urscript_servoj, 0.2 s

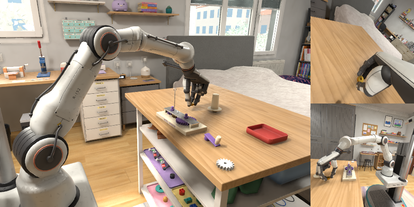R joints -16 31 72 -11 48 -17, 774 232 45, -2 -2 -100, 94 33 -3, 18, tips 20 44 176, 34 84 178, 9 84 178, -15 61 79, -31 59 72. Torso joints 290. Base. Camera 89 -616 393, 46 83 -32, 88 -48 0
servoj([-0.2807, 0.5424, 1.2595, -0.1876, 0.8417, -0.2977])
rq_move(221)
set_thumb([0.020, 0.044, 0.176])
set_index([0.034, 0.084, 0.178])
set_middle([0.009, 0.084, 0.178])
set_ring([-0.015, 0.061, 0.079])
set_little([-0.031, 0.059, 0.072])
set_torso([0.290])
set_base([0.000, 0.000, 0.0000])

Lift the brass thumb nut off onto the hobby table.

servoj([-0.2895, 0.5940, 1.2242, -0.1801, 0.8015, -0.2704])
rq_move(248)
set_thumb([0.020, 0.059, 0.173])
set_index([0.033, 0.077, 0.176])
set_middle([0.009, 0.076, 0.175])
set_ring([-0.014, 0.061, 0.080])
set_base([0.000, 0.000, 0.0003])
